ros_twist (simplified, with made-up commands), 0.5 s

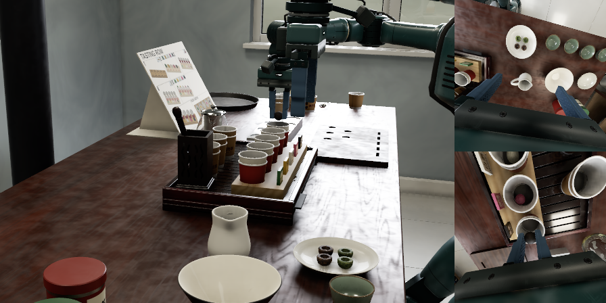R 519 -199 151, 0 0 -100, 100 0 0, 21. L 381 387 301, 0 0 -100, 0 100 0, 110. Base. Camera 264 1299 476, 24 -93 -27, -97 -26 2

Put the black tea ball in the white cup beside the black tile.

right_twist: {linear: {x: 0.001, y: -0.002, z: -0.067}, angular: {x: 0.00, y: 0.00, z: 0.00}}
right_gripper: {position: 0.017}
left_twist: {linear: {x: 0.000, y: 0.000, z: 0.000}, angular: {x: 0.00, y: 0.00, z: 0.00}}
left_gripper: {position: 0.110}
cmd_vel: {linear: {x: 0.000, y: 0.000}, angular: {z: 0.000}}
